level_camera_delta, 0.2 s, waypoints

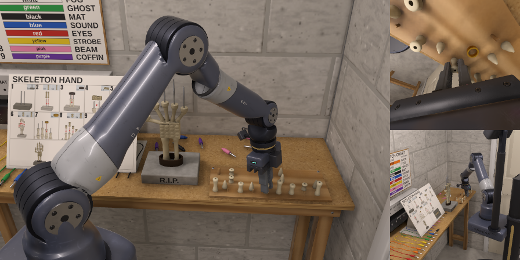R 196 641 791, 13 98 -11, 62 0 78, 15. Base. Camera 674, 0 50 87, 100 1 0

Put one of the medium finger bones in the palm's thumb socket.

R497470498500500500485 B500499500
